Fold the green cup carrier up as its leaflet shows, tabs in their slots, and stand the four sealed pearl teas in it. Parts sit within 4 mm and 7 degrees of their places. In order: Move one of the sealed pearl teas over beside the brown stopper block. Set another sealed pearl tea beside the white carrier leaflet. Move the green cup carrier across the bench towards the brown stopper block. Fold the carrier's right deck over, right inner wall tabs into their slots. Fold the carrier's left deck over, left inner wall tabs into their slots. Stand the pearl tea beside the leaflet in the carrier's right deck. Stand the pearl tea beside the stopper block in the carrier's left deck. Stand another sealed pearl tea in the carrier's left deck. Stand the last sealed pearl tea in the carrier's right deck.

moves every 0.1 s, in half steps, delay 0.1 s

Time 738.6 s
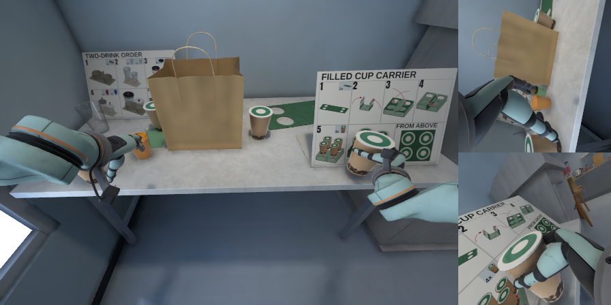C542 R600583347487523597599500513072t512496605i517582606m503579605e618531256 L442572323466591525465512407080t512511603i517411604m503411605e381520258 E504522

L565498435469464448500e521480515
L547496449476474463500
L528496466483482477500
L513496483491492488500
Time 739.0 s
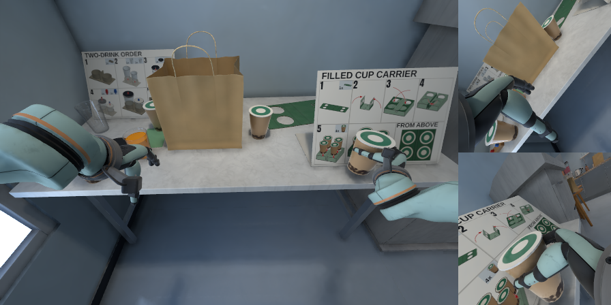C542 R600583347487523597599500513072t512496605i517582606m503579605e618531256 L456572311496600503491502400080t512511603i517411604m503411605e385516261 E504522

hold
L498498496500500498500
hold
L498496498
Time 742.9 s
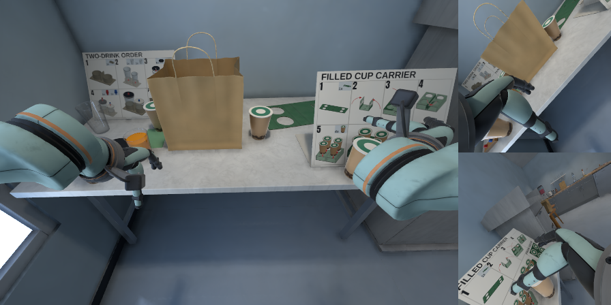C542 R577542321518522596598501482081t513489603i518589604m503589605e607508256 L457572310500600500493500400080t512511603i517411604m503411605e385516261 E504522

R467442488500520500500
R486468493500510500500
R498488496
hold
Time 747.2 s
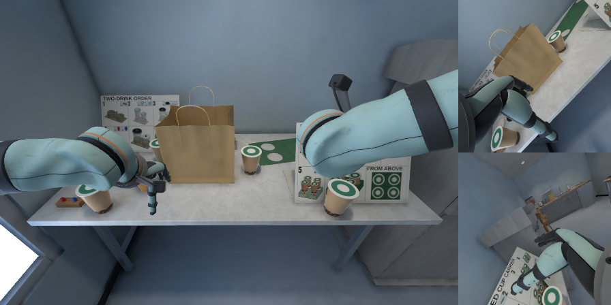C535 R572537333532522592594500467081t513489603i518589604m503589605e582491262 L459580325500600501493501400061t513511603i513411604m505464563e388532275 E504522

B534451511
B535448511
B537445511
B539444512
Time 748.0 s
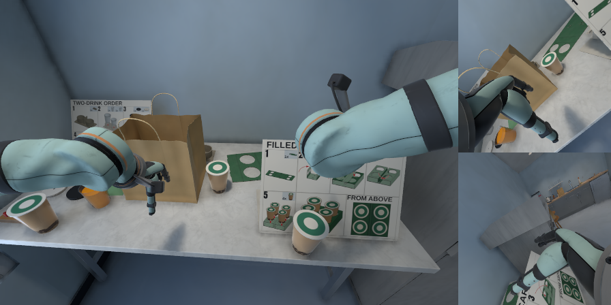C535 R572537333532522592594500467081t513489603i518589604m503589605e581490261 L459580325500600501493501400061t513511603i513411604m505464563e386532275 E504522

B535450510
B532453510
B528458509
B525463508
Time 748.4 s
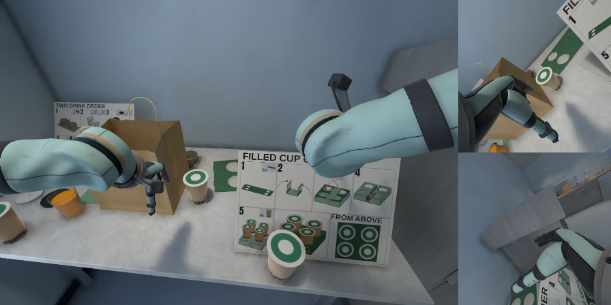C535 R571537333532523592594500467081t513489603i518589604m503589605e581490261 L458580325500600500493500400061t513511603i513411604m505464563e386531274 E504522

B521469506
B517476505
B512483504
B507490502
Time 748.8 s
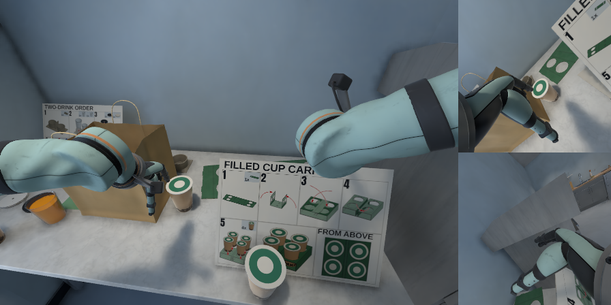C535 R571537333532523592594501467081t513489603i518589604m503589605e580490260 L458580325500600501493501400061t513511603i513411604m505464563e385531274 E504522

B504495501
B511493502
B524487503
B535482504
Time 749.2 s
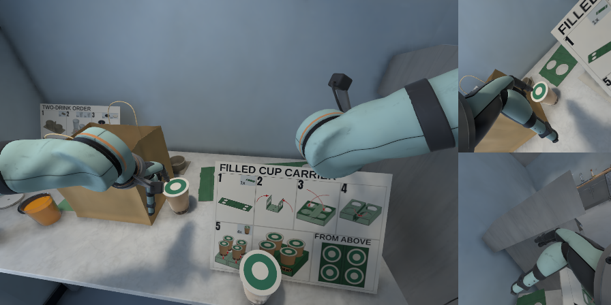C535 R572536333532522592594500467081t513489603i518589604m503589605e582491262 L459580325501600501493501400061t513511603i513411604m505464563e387532276 E504522

B540479505
B537480504
B526486503
B512494502
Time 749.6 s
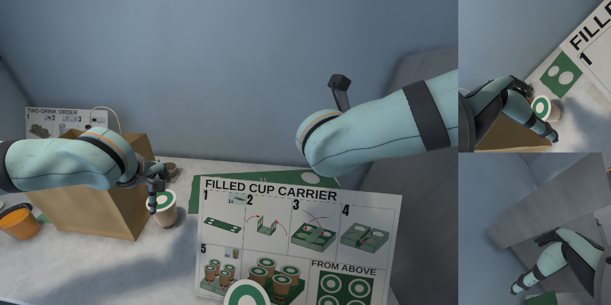C536 R572538333532523592594500467081t513489603i518589604m503589605e580490259 L459581325500600500493500400061t513511603i513411604m505464563e386531273 E504522

hold
hold
hold
hold
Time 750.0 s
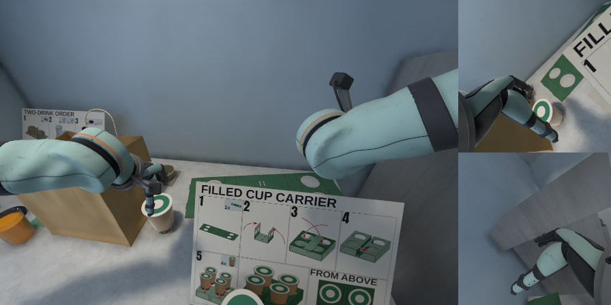C535 R572536332532522592594500467081t513489603i518589604m503589605e582490261 L459580325500600501493501400061t513511603i513411604m505464563e387531275 E504522

hold
hold
hold
hold
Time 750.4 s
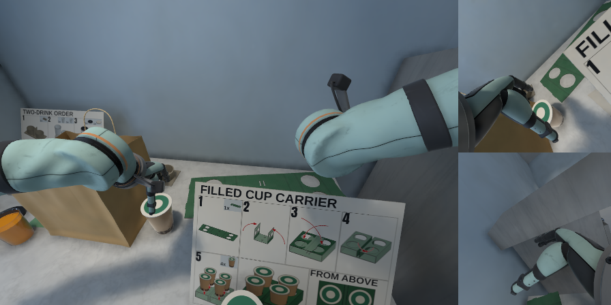C535 R572537333532523592594500467081t513489603i518589604m503589605e581490260 L459580325500600500493500400061t513511603i513411604m505464563e386531274 E504522

hold
L509498514500498500500t500497501i500503501
L518498531t500492501i499508501
L527498553500496500500t500490498i499511497
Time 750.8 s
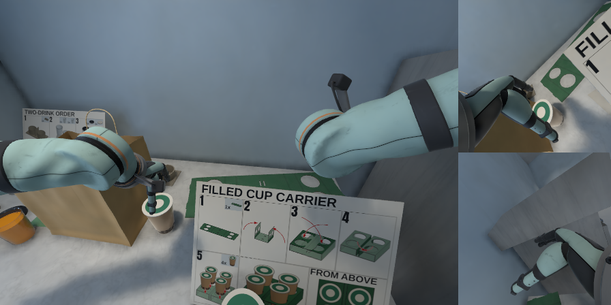C535 R572537333532522592594500467081t513489603i518589604m503589605e581491261 L459580326500600501493501400060t513510603i513411604m505464563e387532276 E504522

L534496570500492500500t500488493i500512491
L541496582500490500500t500488488i500511487
L545498586502490500500t500490489i501510490
L545500588502492500500t500494495i500500499
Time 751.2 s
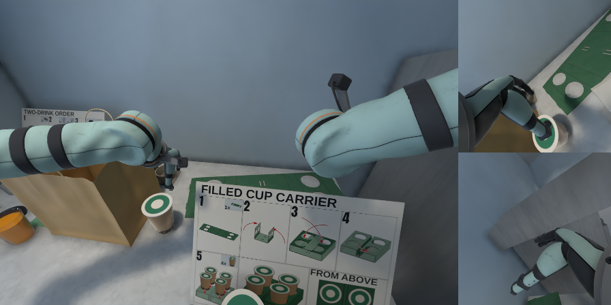C535 R572537333532522592594500467081t513489603i518589604m503589605e581490261 L465580341500600499498499400036t513495598i513428597m505464563e397534285 E504522

L547504588502492500500t500494499i501505499m500500499
L548514581t500502499i500500498m500500499
L550526575504496500500t500498498i500502498m500499500
L554536571t500499498i500502499m500500501
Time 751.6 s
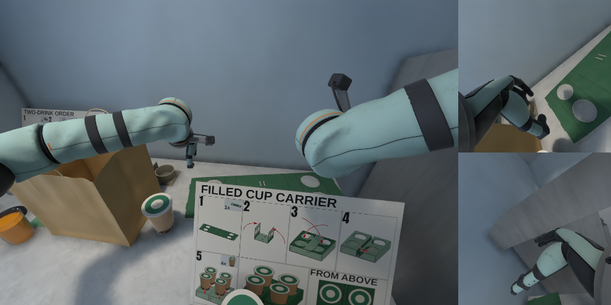C535 R572537333532522592594500467081t513489603i518589604m503589605e581490261 L474582361500600498504498400027t513488593i513434592m505464562e413538296 E504522

L554544567t500493499i501510497m500500499
L545552558t500502500i500501500m500501500
L534560542t500498499i500501500m501500500
L521570521t500501499i499495501m500500501
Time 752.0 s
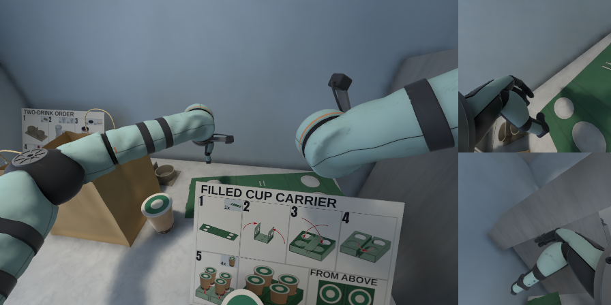C535 R572537333532522592594500467081t513489603i518589604m503589605e581490261 L485592376500600499505499400021t513486591i514439590m505464562e431546302 E504522

L506576506
L496578494e506538500
L491576488t500501500
L489566483
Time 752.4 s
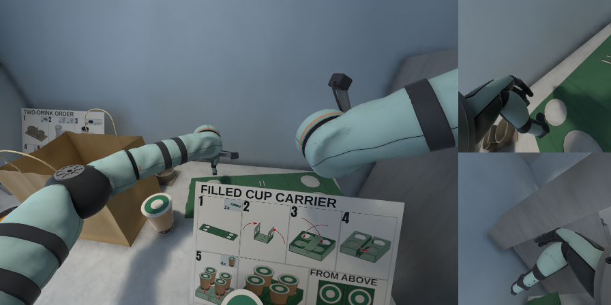C535 R572537333532522592594500467081t513489603i518589604m503589605e581490261 L487609379500600500505500400024t513486590i513434591m505464563e436555302 E504522

L489558479
L487550479
L487542479
L489530483
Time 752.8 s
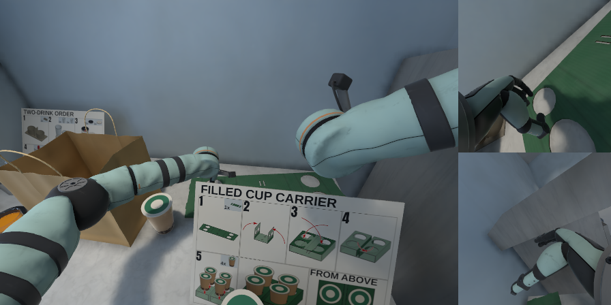C535 R572537333532522592594500467081t513489603i518589604m503589605e581490261 L485623376500600500505500400025t513487590i513434591m505464563e433562301 E504522

L493518486
hold
L498498496
hold
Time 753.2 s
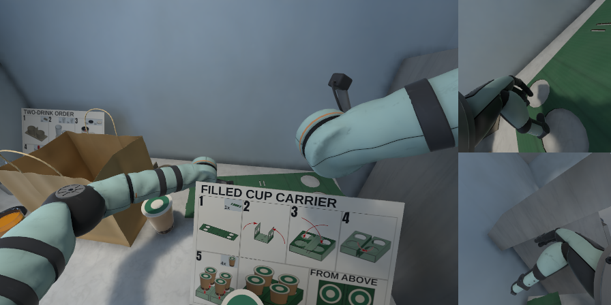C535 R572537333532522592594500467081t513489603i518589604m503589605e581490261 L484628373500600500505500400025t513487590i513434591m505464563e431564301 E504522

hold
L500496498
hold
L500500498
L500508498
L500516498
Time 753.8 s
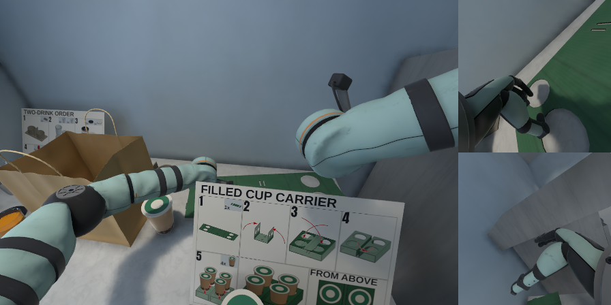C535 R572537333532522592594500467081t513489603i518589604m503589605e581490261 L483629373500600500505500400025t513487590i513434591m505464563e431565301 E504522

L502524498
L502526498
L500522498
L500516498
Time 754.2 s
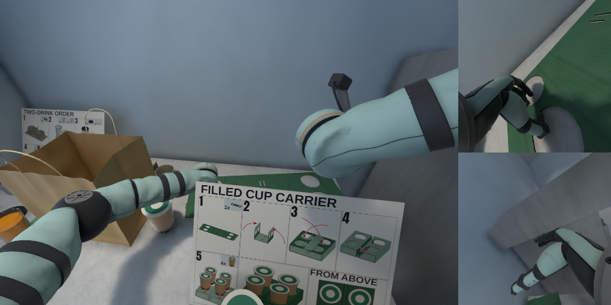C535 R572537333532522592594500467081t513489603i518589604m503589605e581490261 L484635373500600500505500400025t513487590i513434591m505464563e432568300 E504522

L500510498
L500504496
hold
Lt501500500
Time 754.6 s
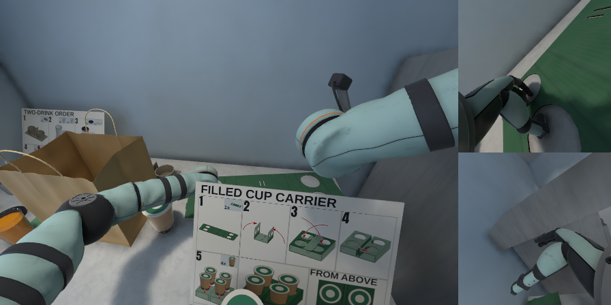C535 R572537333532522592594500467081t513489603i518589604m503589605e581490261 L484637374500600500505500400025t513487590i513434591m505464563e433570300 E504522

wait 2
Lt501496500i501505500
Lt501490501i501511501
Lt501489501i501512501
Li501511501
Li501505500
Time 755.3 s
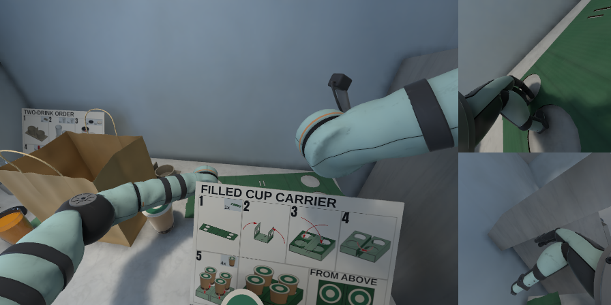C535 R572537333532522592594500467081t513489603i518589604m503589605e581490261 L484637374500600500505500400014t514480591i514443591m505464563e433570300 E504522

Lt500500499i500501500
Lt499505498i500503498m500500499
Lt499504499m500500497
L500500498t500500499i501506499
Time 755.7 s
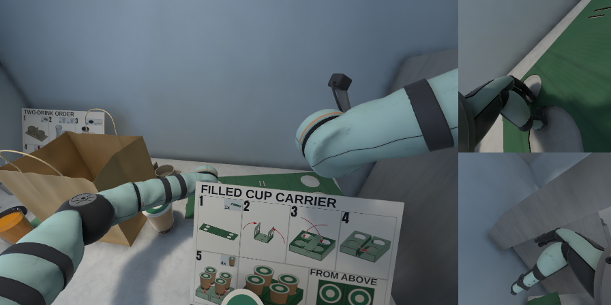C535 R572537333532522592594500467081t513489603i518589604m503589605e581490261 L484637374500600500505500400011t514478590i515446591m505464562e433570300 E504522

Lm500500497
L500500496m500500498
Lm500500498
hold
